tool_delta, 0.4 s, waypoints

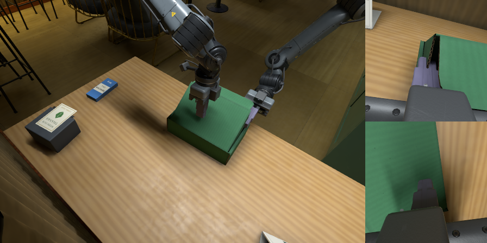R 85 533 487, -1 99 -10, -57 -9 -82, 0. L 241 572 484, -56 20 -80, -82 -2 57, 2. Base. Camera 678, 3 77 64, 100 -5 0

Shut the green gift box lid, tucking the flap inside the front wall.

R504484513496500499500 L499500500500499499522 B500500500
